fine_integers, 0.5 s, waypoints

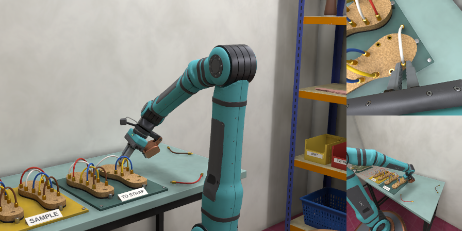R 548 52 60, 25 51 -83, 96 -26 13, 10. Camera -979 1003 627, 77 -61 -21, -62 -79 1
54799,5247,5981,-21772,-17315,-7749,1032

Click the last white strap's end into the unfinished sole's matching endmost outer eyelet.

54803,5226,5981,-22009,-17433,-7305,27
